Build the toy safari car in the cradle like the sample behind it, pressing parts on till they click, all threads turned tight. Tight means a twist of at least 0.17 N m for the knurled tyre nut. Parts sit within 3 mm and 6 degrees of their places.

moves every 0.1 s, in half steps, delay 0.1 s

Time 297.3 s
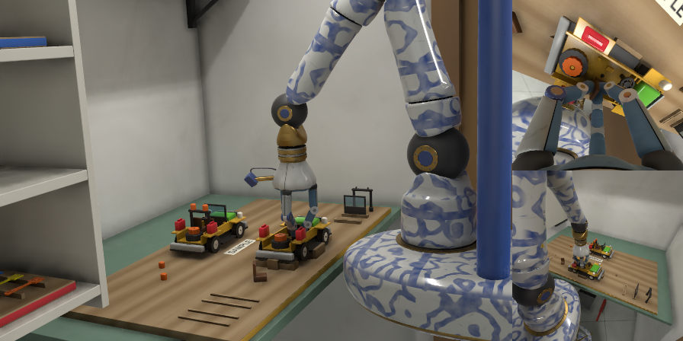C511 R516596582501600503545497589001t500486646i505502646m495502647e565472562

Rt500499499i501500499m499500499
Rt500499499i501500499m499500499
Rt500498499i502500499m498501499
Rt500490501i510506500m489506500
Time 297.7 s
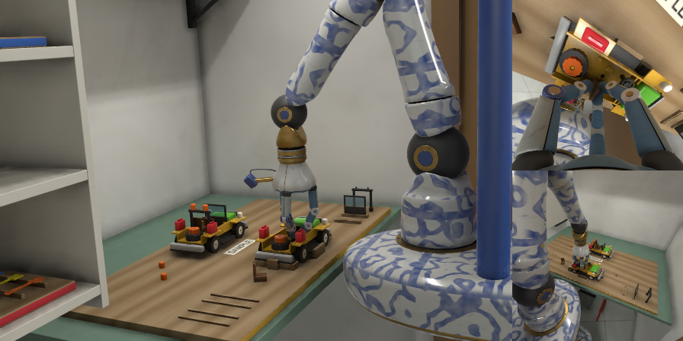C511 R515597582501600503545497589006t500483645i507504647m493504647e564472562

Rt500487501i514508500m482510499
Rt500491501i514508500m480511500
Rt500497500i508505500m482510500
Rt500500501i506504501m485509502
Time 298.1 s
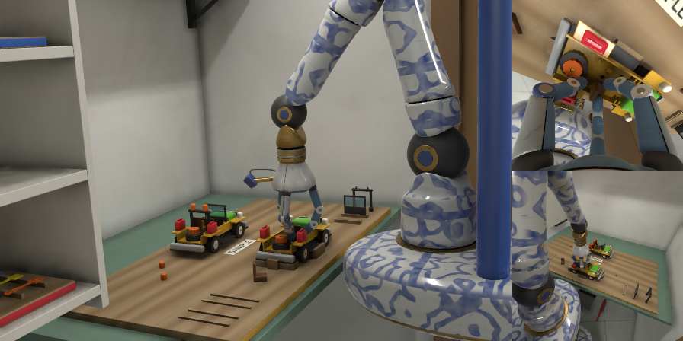C511 R515597582501600503545497589031t500473646i518509646m481511644e564472562

Rt500500501i504504502m492505502
Ri504504502m503498502
Ri504505502m507496501
Rt500498500i504505501m508495500
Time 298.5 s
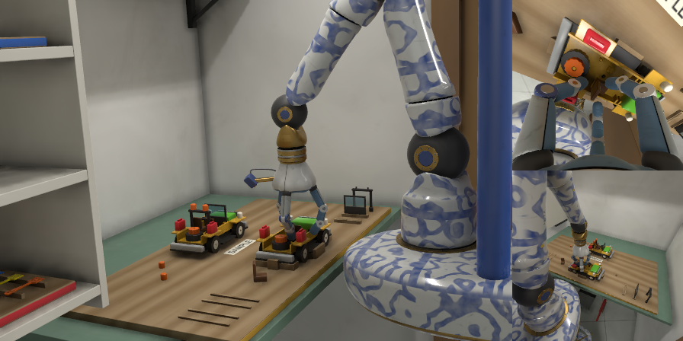C511 R515597582501600503545497589038t500474647i520510646m472516647e565472562

hold
Ri505505502
Rt500498501
R500500500i505506502
R499492501
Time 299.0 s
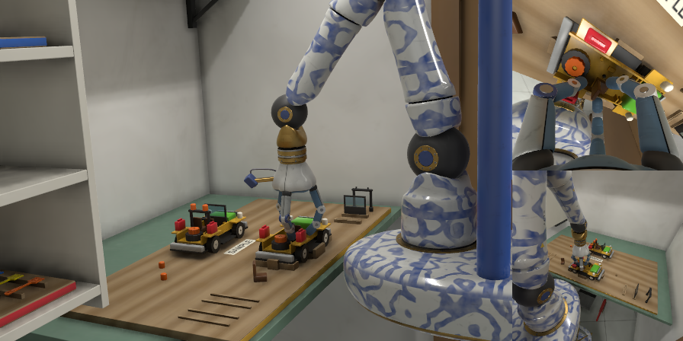C511 R515597582501600503545497589034t500473646i521511646m478512646e565472562

R499478501
R499456499499504501500
R497438492499508501500t500502500i499500500
R485452472500526500500t500503499i497497499
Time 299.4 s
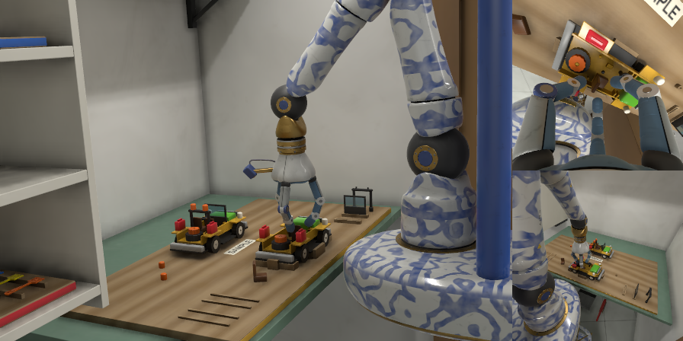C511 R515590581500600503546497589039t500472647i525516648m478512646e568471559

R470480453500546500500
R459502441499558501500i498497499
R458510437497562503500t500501500
R458514434497564503500i499499500
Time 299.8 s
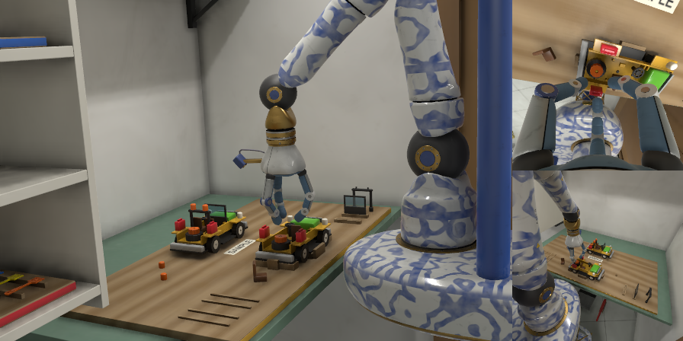C511 R509586571500600502573498569035t500475646i522513647m478512646e570471556

R459516435499564501500
R464514442499558501500
R471512452499548501500
R474510457497542503500e471506487
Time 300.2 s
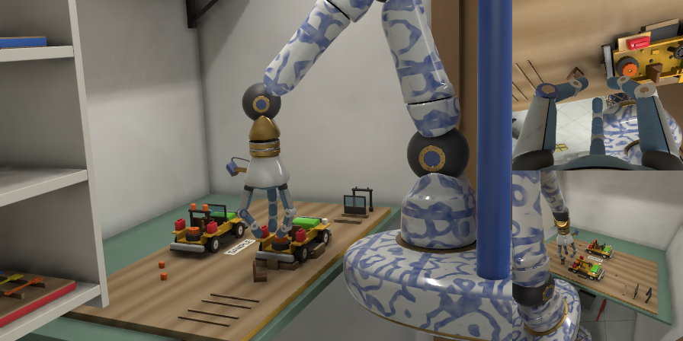C511 R501589558500600501595499532034t500475646i522512647m478512646e562472557

R477512466496536502500e473506464
R482516472497528500500e474508449
R483516477500522500500e478508444
R486518479501518501500e479508449
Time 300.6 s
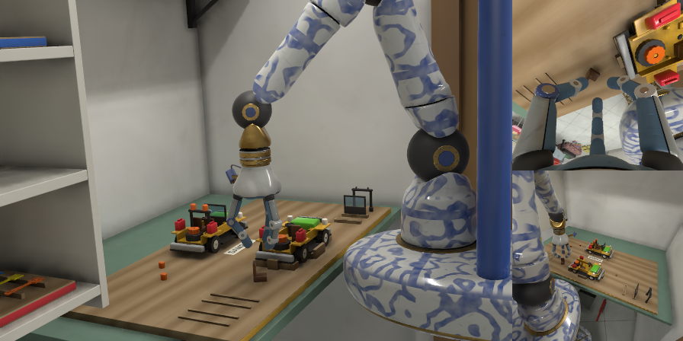C511 R497592551500600499600500508034t500475646i522512647m478512646e556474551

R490520488500512503500e482508467
R496522496
R500514500
hold
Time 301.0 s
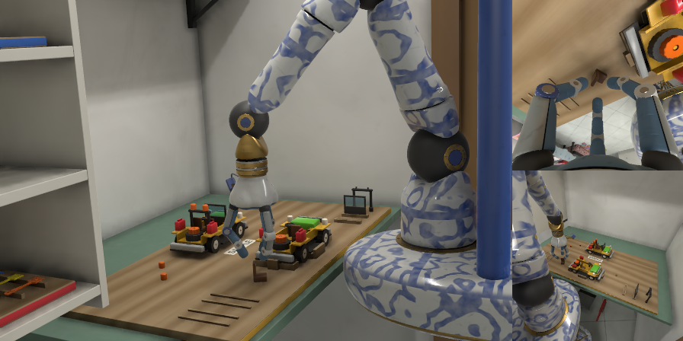C511 R495597549499600499600501501034t500475646i521512647m478512646e552476543

hold
hold
Ri490494500m510495500
hold
hold
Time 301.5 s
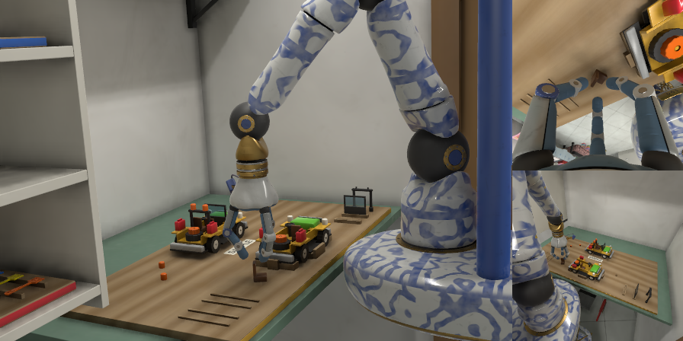C511 R495597549499600499600501501028t500475646i518510647m482510647e552476543

hold
hold
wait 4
R501508501501502499500
R503516500503502500500
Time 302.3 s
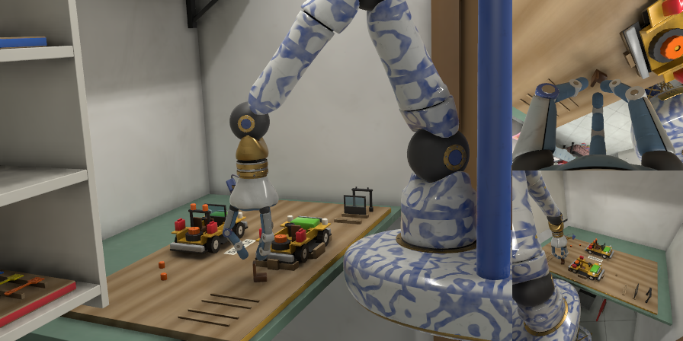C511 R495597549499600499600501501019t500475646i512507647m488507646e552476543

R500526500503502500500e481510480
R501532501e475514474
R500528500e478512477
R501520501
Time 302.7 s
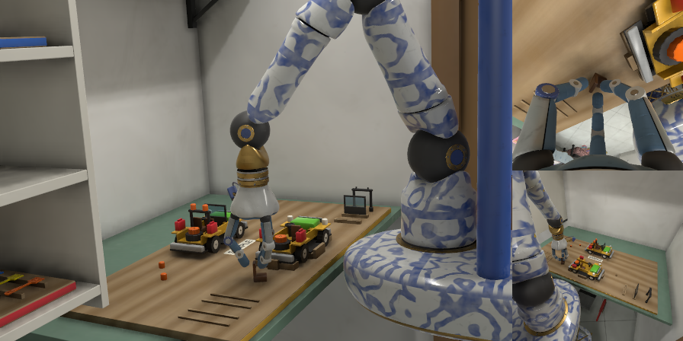C511 R495602549500600501600500499019t500475646i512507647m488507646e548478540

R500510500
hold
hold
hold
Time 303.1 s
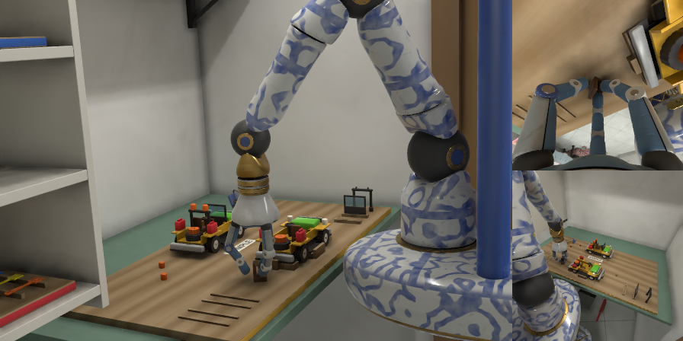C511 R495605549500600501600500499019t500475646i512507647m488507646e546479538

Rt500505500i495497500m504497500
hold
Rt500505500i495497500
Rt500505500i495497500m504497500
Rt500505500m504498500
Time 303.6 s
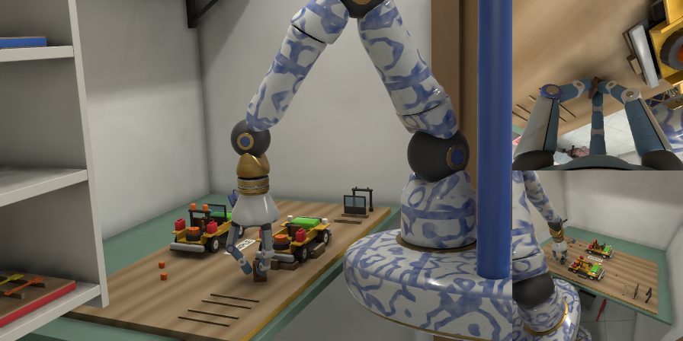C511 R495605549500600501600500499009t500480647i507504647m492505647e546479538

Rt500505500m505498500
Rt500501500i497499499m502499499
Rt500506497i489494493m509495494
Rt500512493i482490487m516491488
Rt500516491i478488483m521489484
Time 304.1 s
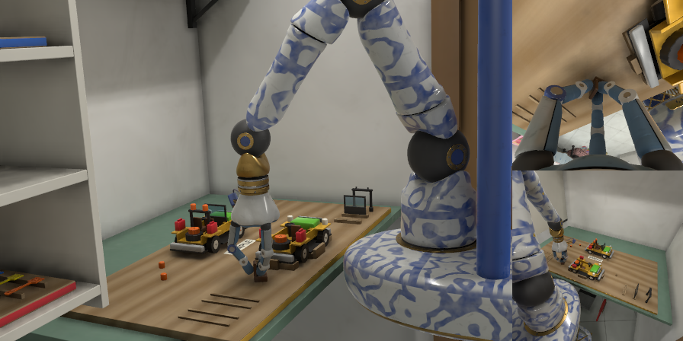C511 R495605549499600501600501499004t500484647i506503648m493503647e546479538

R501494501
R501482501
R502462504501496499500t500514493e531488496
R505438510501492499500e548480504
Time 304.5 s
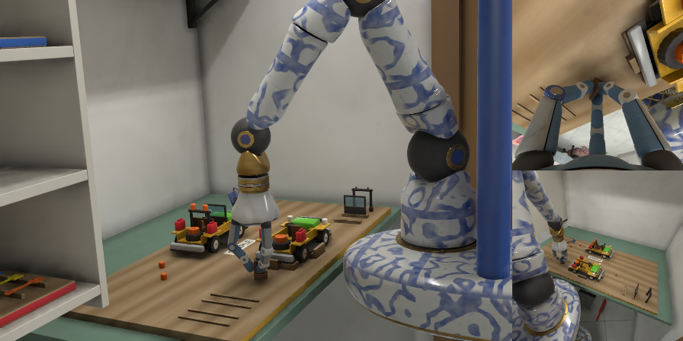C511 R495603549499600501600501500001t500485646i505502647m494502646e547478539

R509434519500482500500
R514450535500472500500
R516470542499466499500
R517480543499464499500
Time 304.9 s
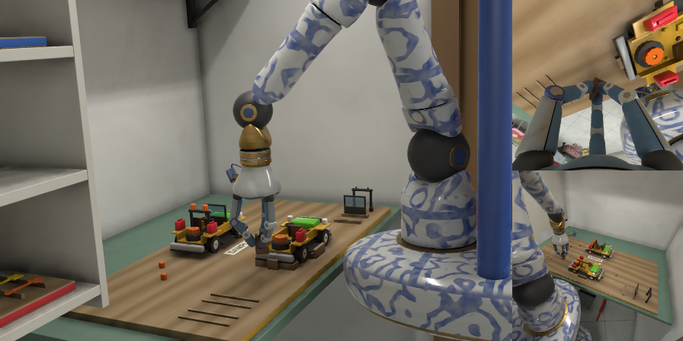C511 R497591553499600501599501512001t500485646i505502647m494502646e557474542

R516484545500462500500
R516484545500462500500
R516486545500462500500
R516484542500462500500
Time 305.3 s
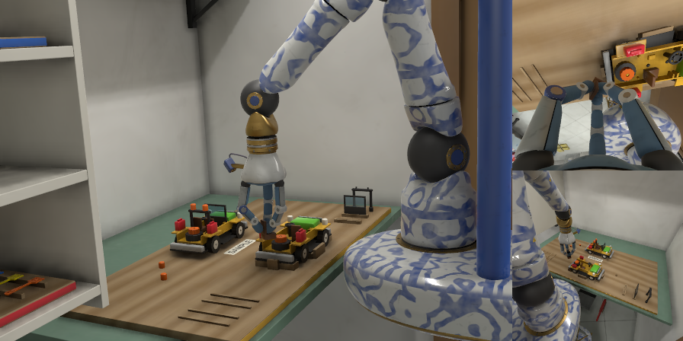C511 R500587563499600500592501538001t500485646i505502647m494502646e561472547

R516484542501462499500
R516484545500464497500
R516484545499464499500
R515484543500462500500
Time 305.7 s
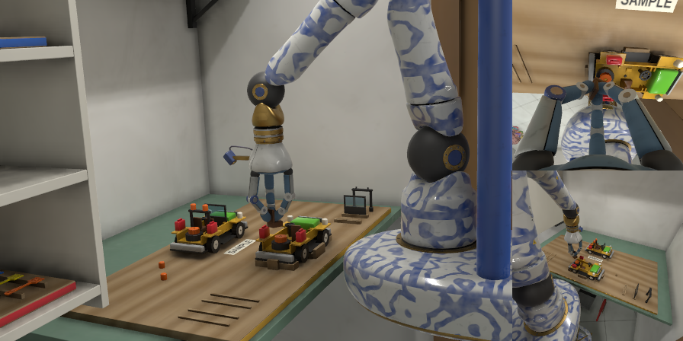C511 R504584572500600500579500562001t500485646i505502647m494502646e565472550

R516486542500462500500
R516486545500462500500
R514500540500466500500
R511528532500472500500
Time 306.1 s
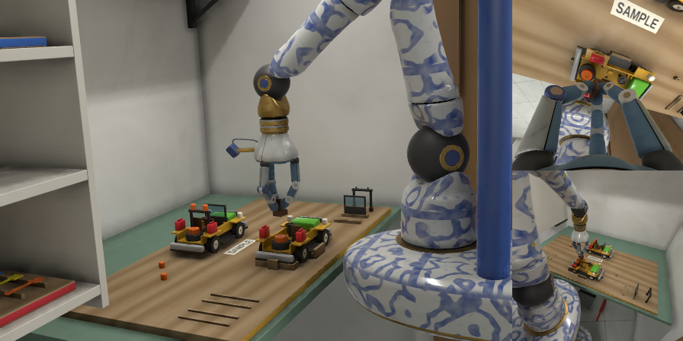C511 R507581581500600499559501581001t500485646i505502647m494502646e567471553

R508542521500482500500
R503540511
R502524504
R500510500
